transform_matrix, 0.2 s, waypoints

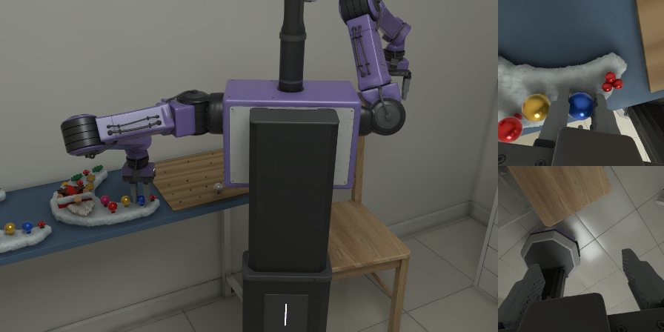R 450 -349 343, 0 0 -100, 0 -100 0, 94. L 241 453 55, 1 1 -100, -4 -100 -1, 28. Base. Camera -1256 80 927, 89 2 -45, 2 -100 1
right matrix: 1.000 0.000 0.001 0.450 0.000 -1.000 0.001 -0.349 0.001 -0.001 -1.000 0.343; gripper: 0.094
left matrix: 0.999 -0.037 0.005 0.241 -0.037 -0.999 0.005 0.453 0.005 -0.005 -1.000 0.055; gripper: 0.028
base: 0.000 0.000 0.000

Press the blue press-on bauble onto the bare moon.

right matrix: 1.000 0.000 0.001 0.451 0.000 -1.000 0.000 -0.349 0.001 0.000 -1.000 0.343
left matrix: 0.999 -0.038 0.003 0.241 -0.038 -0.999 0.001 0.453 0.003 -0.001 -1.000 0.053; gripper: 0.042
